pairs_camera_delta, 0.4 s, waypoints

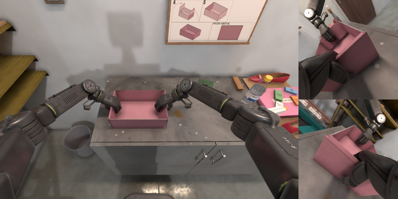R 78 59 757, -6 63 78, -100 -3 -5, 33, tips 12 19 104, 17 63 105, 3 65 105, -10 62 102, -24 64 92. L -193 66 764, -1 62 79, -100 1 -1, 5, tips 14 -31 102, 17 -48 105, 4 -50 104, -11 -49 102, -24 -54 91. Base. Head 2 51. Camera 1466, 0 -63 -78

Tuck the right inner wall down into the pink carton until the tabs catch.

R: position x=+5 y=+4 z=+8 rotation rx=-0.1 ry=+2.7 rz=-2.1 grip=+1 thumb thumb_x=+0 thumb_y=-2 thumb_z=+0 index index_x=+0 index_y=-1 index_z=+1 middle middle_x=+0 middle_y=-3 middle_z=+1 ring ring_x=+0 ring_y=+1 ring_z=+0 little little_x=+0 little_y=+1 little_z=+0 | L: position x=+0 y=+8 z=+10 rotation rx=-0.8 ry=-0.1 rz=+0.1 grip=-5 thumb thumb_x=+0 thumb_y=-11 thumb_z=-4 index index_x=+0 index_y=+6 index_z=-2 middle middle_x=+0 middle_y=+0 middle_z=-1 ring ring_x=+0 ring_y=+1 ring_z=-1 little little_x=+0 little_y=+0 little_z=+0 | base forward=+0 left=+0 turn_left=-0.1 | head pan=+0.0 tilt=-0.1
